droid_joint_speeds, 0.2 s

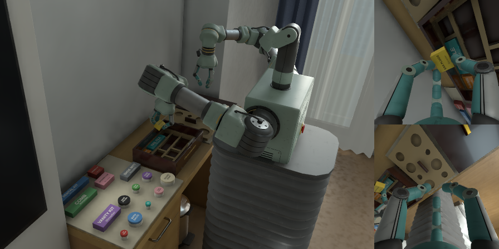R joints 108 64 -95 115 -119 119 -9, 419 -338 227, 0 0 -100, -94 -34 0, 26, tips 0 -21 147, 18 10 147, -18 10 147. L joints 105 -2 -118 93 95 -67 119, 540 -94 112, 41 -10 -90, -91 0 -42, 27, tips 0 40 147, 10 -6 146, -11 -6 146. Torso joints 361. Base. Camera -150 1165 985, 34 -78 -52, -90 -42 5

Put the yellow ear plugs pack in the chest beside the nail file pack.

[0.00, -0.01, 0.00, 0.00, 0.00, 0.00, 0.01, 0.82, 0.000, 0.000, 0.000, 0.000, 0.000, 0.000, 0.000, 0.000, 0.000, -0.19, -0.33, -0.13, -0.12, -0.38, -0.08, 0.47, 0.82, 0.000, 0.000, 0.000, 0.000, 0.000, 0.000, 0.000, 0.000, 0.000, 0.000, 0.000, 0.000, 0.00]
